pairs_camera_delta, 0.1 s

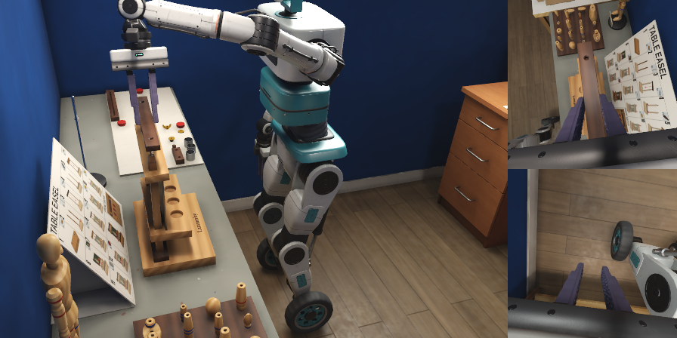R 40 30 2298, -3 84 54, 30 52 -80, 36. L -260 -122 1187, 7 97 24, -96 13 -25, 31. Base. Camera 1728, 3 -84 -54

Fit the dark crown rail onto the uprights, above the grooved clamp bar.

L: position x=-3 y=+10 z=+5 rotation rx=-0.1 ry=+0.1 rz=+0.1 grip=-10 | base forward=+0 left=+0 turn_left=+0.0
